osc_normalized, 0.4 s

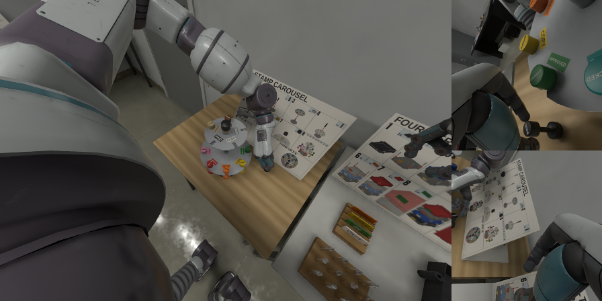R 621 -163 315, 10 -5 -99, 50 87 0, 16, tips 21 33 153, 23 83 154, 9 55 93. L 529 126 74, 24 -43 -87, 87 49 0, 15, tips 21 -33 153, 23 -83 155, 8 -54 93. Base. Head 44 57. Camera 187 49 615, 39 38 -84, 69 -72 0

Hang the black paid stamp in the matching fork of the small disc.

[0.000, 0.000, 0.000, 0.000, 0.000, 0.000, 0.74, 0.000, 0.000, 0.000, 0.000, 0.000, 0.000, 0.000, 0.000, 0.000, 0.002, 0.001, -0.013, 0.000, 0.000, 0.000, 1.00, 0.017, -0.114, -0.036, 0.021, 0.116, -0.035, 0.002, 0.002, -0.022, 0.000, 0.000, 0.000, 0.000, 0.000]
